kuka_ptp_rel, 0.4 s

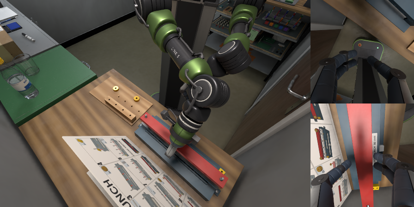R joints -43 27 60 -36 -73 -107, 536 121 110, -4 1 -100, -92 39 4, 48, tips 0 -33 145, 12 32 146, -12 32 147. L joints -6 -23 115 39 -85 99, 319 128 103, 0 0 -100, 7 -100 0, 22, tips 0 20 145, 12 -19 147, -12 -19 147. Torso joints 812. Base. Camera 733 97 604, -55 -17 -82, -33 95 2

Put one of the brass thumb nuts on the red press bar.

R: PTP_REL {A1 1.39, A2 -5.20, A3 14.65, A4 1.52, A5 -7.24, A6 -6.40}
R: GRIP(48.1)
L: PTP_REL {A1 -0.97, A2 1.62, A3 -0.97, A4 0.93, A5 -4.29, A6 -3.74}
L: GRIP(39.4)
L: SET_thumb({thumb_x 0.0, thumb_y 9.3, thumb_z 0.1})
L: SET_index({index_x 0.0, index_y -7.9, index_z 0.0})
L: SET_middle({middle_x 0.0, middle_y -8.0, middle_z 0.0})
